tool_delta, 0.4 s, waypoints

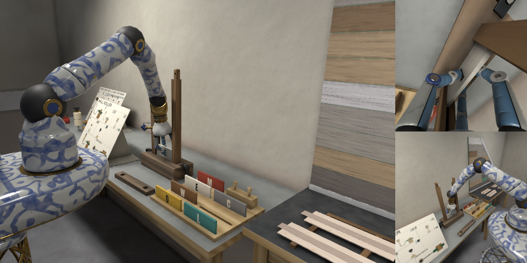R -141 443 1240, 10 99 11, 73 -15 67, 23, tips 0 -7 145, 21 15 147, -21 15 147. Base. Camera 497, 0 27 96, 100 -2 0

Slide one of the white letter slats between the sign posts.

R500504470499499500521t500481501i507502500m493502500 B500500500
